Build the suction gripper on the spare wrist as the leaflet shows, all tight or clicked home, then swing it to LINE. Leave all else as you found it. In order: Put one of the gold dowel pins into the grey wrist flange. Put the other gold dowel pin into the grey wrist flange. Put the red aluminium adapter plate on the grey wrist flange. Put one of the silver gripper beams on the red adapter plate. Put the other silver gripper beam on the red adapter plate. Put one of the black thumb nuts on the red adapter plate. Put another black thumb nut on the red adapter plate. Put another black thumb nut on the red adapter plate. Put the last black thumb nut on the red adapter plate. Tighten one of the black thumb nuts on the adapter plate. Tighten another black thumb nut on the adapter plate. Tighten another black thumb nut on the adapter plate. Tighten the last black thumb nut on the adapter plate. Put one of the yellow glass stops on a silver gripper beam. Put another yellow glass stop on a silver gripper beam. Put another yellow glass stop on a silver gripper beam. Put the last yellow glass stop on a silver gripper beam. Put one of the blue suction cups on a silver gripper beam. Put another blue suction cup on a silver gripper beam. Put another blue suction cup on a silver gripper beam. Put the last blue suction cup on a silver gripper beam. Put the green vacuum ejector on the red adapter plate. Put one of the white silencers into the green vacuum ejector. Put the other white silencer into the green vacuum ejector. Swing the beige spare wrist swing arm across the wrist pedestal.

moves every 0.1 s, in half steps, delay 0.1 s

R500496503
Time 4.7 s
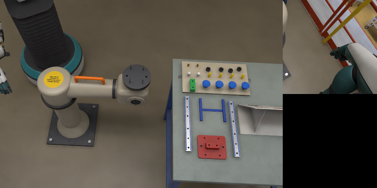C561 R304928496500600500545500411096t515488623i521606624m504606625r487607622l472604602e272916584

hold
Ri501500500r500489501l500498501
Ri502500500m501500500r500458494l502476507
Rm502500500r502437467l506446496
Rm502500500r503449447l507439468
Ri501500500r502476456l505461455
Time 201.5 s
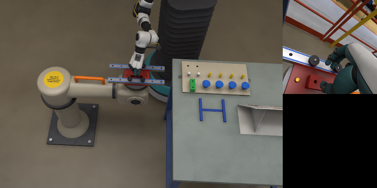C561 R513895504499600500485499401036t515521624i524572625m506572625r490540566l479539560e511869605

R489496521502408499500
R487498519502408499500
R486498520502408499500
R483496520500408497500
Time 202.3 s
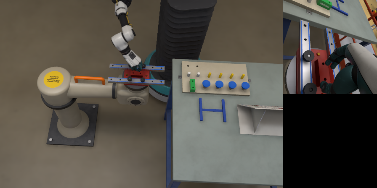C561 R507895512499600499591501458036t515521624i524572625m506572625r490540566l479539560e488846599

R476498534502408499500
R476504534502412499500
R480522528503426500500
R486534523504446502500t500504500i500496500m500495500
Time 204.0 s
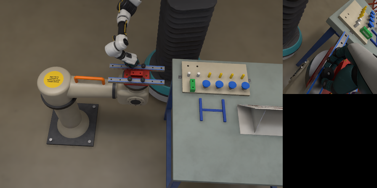C561 R501903520499600500600501494022t515528624i523564625m506566625r490540561l479539555e489847598

R500496503498598501500t501508498i500497499m500493498l500501498
R500498503500586500500t501506499m500494498r500501498l500501498
R501498502499576498500t501504499i500497499
R500498503499572498500t501502499i499498499m500495498l500501499
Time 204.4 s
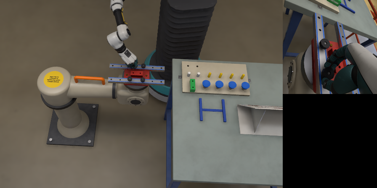C561 R501903520500600500577501436023t514528624i524565625m506567626r491540558l479540552e478835612

R501498504498570501500t501502500i499498500r499502500l500501500
R503498503498566501500m500493498
R503498503498566501500t501506499i499495499m500491497
R503498503500572500500m500492497r500501499
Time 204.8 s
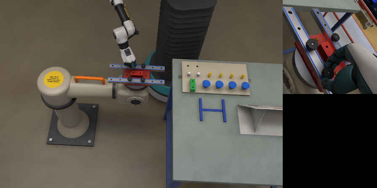C561 R502903520500600500539500408024t515528624i524566625m506568626r490542558l478541552e477834619

R501498504500582500500t501505499i499496499m500493498l500500499
R501498504500592500500t501503499i500497499
R500498503500602503500t501502499m499494498
R500498503500610503500r500500501l501500501
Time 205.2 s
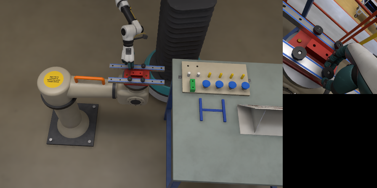C561 R502902520501600500484500401023t515529624i524566625m507568626r490543557l478541551e490854623

R503498503501616502500m499493497
R503498503501616502500t500505499i498495499m500492498
R503498503501616502500t500508498i498493498m500491497r500500499
R503498503501614502500t500509498l500500499
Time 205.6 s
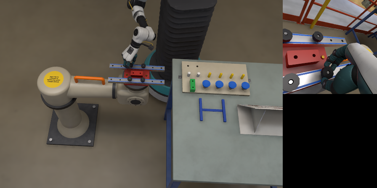C561 R501903520501600499419500441023t516528624i524566625m506566625r490543558l479541552e519874612

R503498503503616500500t499508498m500493497
R504498505503602500500m500494498
R504496505504562502500i499495499
Rt499507498r500501499
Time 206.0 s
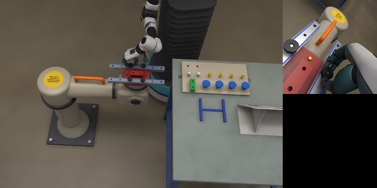C561 R501903520500600499400500508022t516528624i524565625m506565625r490543557l478541551e532874596

Rt499507499
hold
Rt499506499i499496499m500495499
R504498505500498500500t499503499i500498499m500498499
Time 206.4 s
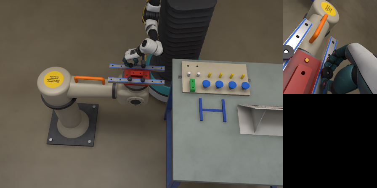C561 R501903520500600500401500513022t516528624i524565625m506565625r490543556l478541551e533874595

R504498505500492500500t500500499i500501500m500501500
R504498505500462500500t500497500i500503500m500502500
R502498506500424500500t500496500i500503500m500503500
R501498504500398500500
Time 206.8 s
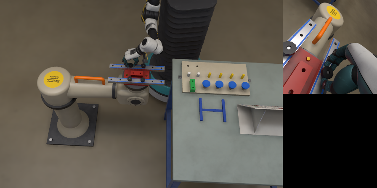C561 R502903520500600500401500489028t516525624i524568625m506568626r490543556l478541551e529875601

R500496503500388500500t500499500
R501496502500386500500
R503496500498386501500i499500500
R503496500498388501500
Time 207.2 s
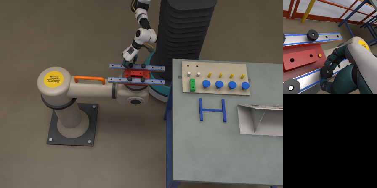C561 R501903520499600500436500423030t516524624i524570625m506569625r490543556l478541551e509869619

R506496500499386498500
R506496500500392497500i500499500
R504494499500402497500
R504494499499412498500
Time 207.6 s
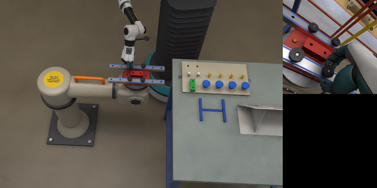C561 R501903521499600500504500400031t516524624i524571626m506570626r490543556l478541551e483844623

R502494499499422498500i500497499
R502496499500430500500m500499499
R502496499500434500500i500499500
R503496500502434499500
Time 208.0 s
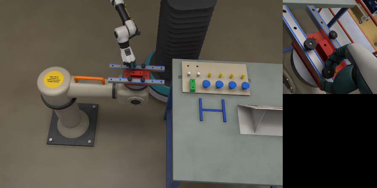C561 R501903520499600500551501414030t516524624i524569625m506570625r490543556l478541551e476832616

R500496500502430499500
R503496500499430498500m500499500
R503496500499422498500
R503496500500410500500
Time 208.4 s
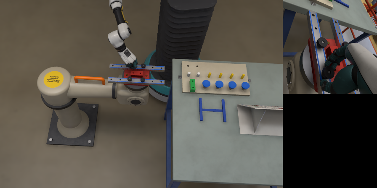C561 R501903520499600499586500448030t516524624i524569625m506570625r490543556l478541551e481839609

R506496500500398500500m501498500
R506498500501392502500
R503496500501406502500t499503501i500497500m500496500r500497510l501498509
R503496500503436500500m500499500
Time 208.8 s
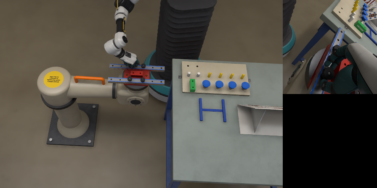C561 R501903520501600499599500514028t516525624i524568625m506568625r490542558l479541553e496850590

R501496502501470502500t499499500i499500500
R500498503503496503500t499504498i499499499m500498499r500500502l500500501
R500498503501528504500t500510497i499496499m500495498r500500497l500500497
R500498503500566503500t500515496i500493498m500493497l500500497
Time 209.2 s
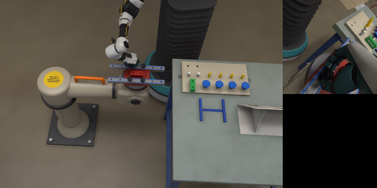C561 R501903520500600500598500521025t516526624i523566625m506566625r490540565l479539559e498851587

R500496506498594501500t501517496i500493499m500493498
R500496506500604500500t502517495i499493498m499492497r500500497l501500498
R501496504500602500500t503518495m499490497l501501498
R501498504499590498500i499491498m499488496r500500497l501501498
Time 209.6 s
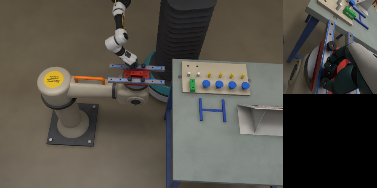C561 R501903520499600501590501457022t514529623i523565625m506567625r490540561l479540555e483842606

R501498504497580500500t503515496i499492498m500489496r500500497l500500498
R500498503498574501500t503511497i499493498m500492497l500500498
R503498503500570500500t502509498i499495499m500493498r500501497l500500498
R503498503500566500500t502507499l500501498
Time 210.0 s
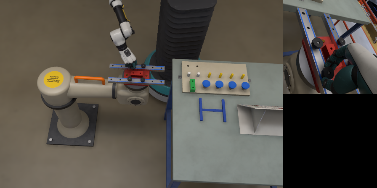C561 R501903520500600500557500418022t515529624i523565625m506567625r491540558l479540553e477832615

R503498503498564501500t501506499m500494499
R503498503498568501500t501505499i499496499r499501499
R504498505498580501500t501504499i500497499m500495498l500501499
R501498504500590500500t501502499i500498499m499496498r499501500l500501500
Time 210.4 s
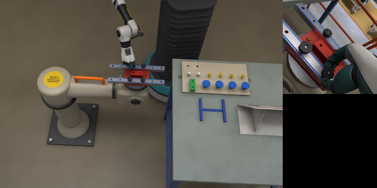C561 R501903520500600500513500401023t515529624i523566625m507567626r490542556l479541551e480840622

R503498503500600500500t501501500m499496499r500500502l500500501
R503498503501608502500m499494498l500499502
R503498503500614503500t501505499i499494499m500492498
R503498503501616502500t501507498i499493498m500491497r500501499l501500500
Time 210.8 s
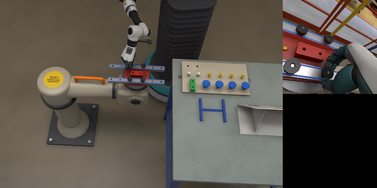C561 R501903520501600499445500416024t517528624i524567625m506567625r490542558l478541553e503865621

R503498503501616502500l500501499
R503498503501616502500t499505499i499495499m500494498r500501498l500501498
R503498503503616503500
R504498505504612502500
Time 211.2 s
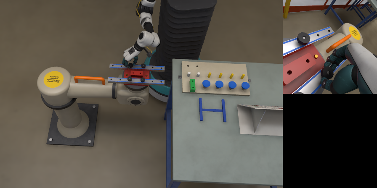C561 R501903520501600499402500479023t517528624i524565625m506566625r490543557l478542551e527875604

R504498505503576500500
R504498505501534502500t499505499i499496499m500496499
Rt499504499i499497499
Rt500503499r500500501l501499501
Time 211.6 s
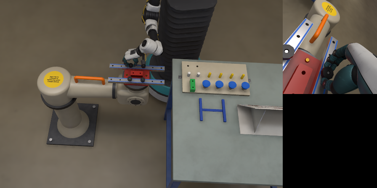C561 R502903520500600499401500513023t516528624i524566625m507566625r490543556l478542551e533874595

Rm500497499
Rt500501500i499498500m500498500l500500501
R504498505501496502500t499500500i500499500m500499500r500500499l500501499
R504498505500474500500t500498500i500502500m500502500
